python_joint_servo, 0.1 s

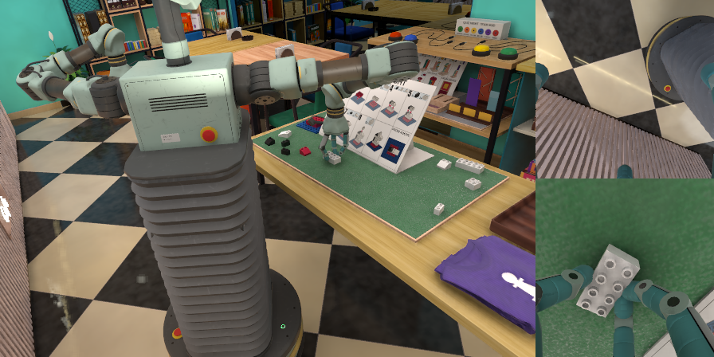R joints 46 99 -78 135 -130 75 -102, 228 -444 37, 0 0 -100, 53 -85 0, 17, tips 0 -40 146, 4 2 146, -5 2 146. L joints 91 64 -66 131 -125 138 -72, 343 294 252, 0 0 -100, 0 -100 0, 142, tips 0 82 147, 71 -41 147, -71 -41 147. Torso joints 316. Base. Camera -985 -262 702, 85 5 -52, 0 -100 -10
right.servo_j([0.799, 1.736, -1.353, 2.360, -2.265, 1.308, -1.784])
right.gripper.move(0.017)
right.move_thumb(0.000, -0.040, 0.146)
right.move_index(0.004, 0.002, 0.146)
right.move_middle(-0.005, 0.002, 0.146)
left.servo_j([1.586, 1.112, -1.155, 2.294, -2.187, 2.407, -1.255])
left.gripper.move(0.142)
left.move_thumb(0.000, 0.082, 0.147)
left.move_index(0.071, -0.041, 0.147)
left.move_middle(-0.071, -0.041, 0.147)
torso.move(0.316)
base.move(0.000, 0.000, 0.000)

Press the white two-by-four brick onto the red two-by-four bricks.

right.servo_j([0.849, 1.714, -1.238, 2.363, -2.208, 1.466, -1.803])
right.gripper.move(0.033)
right.move_thumb(0.000, -0.012, 0.137)
right.move_index(-0.027, -0.015, 0.118)
right.move_middle(0.027, -0.015, 0.117)
